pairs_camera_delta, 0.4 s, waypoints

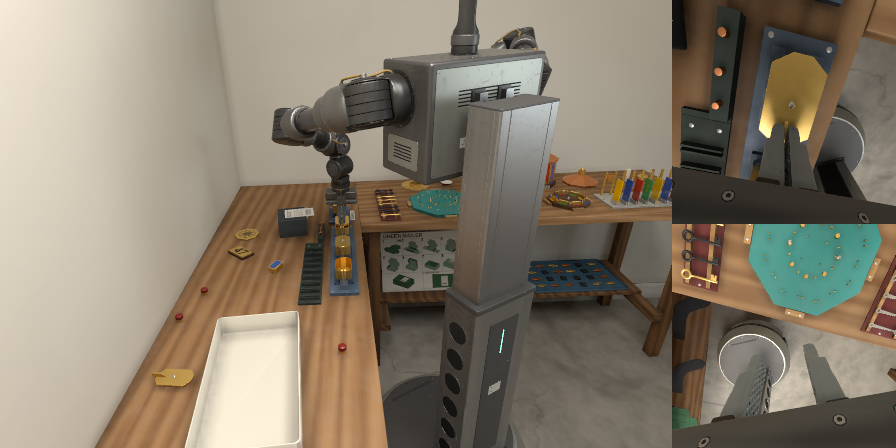R 432 -279 1634, 4 90 44, 88 -24 41, 40. L 22 -16 1582, 4 89 46, 100 -4 -2, 2. Base. Camera 762, -4 -90 -43

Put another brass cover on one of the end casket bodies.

R: position x=+0 y=+0 z=+0 | L: position x=+0 y=+9 z=+3 rotation rx=+0.2 ry=+0.0 rz=-0.1 grip=-2 | base forward=+0 left=+0 turn_left=+0.0
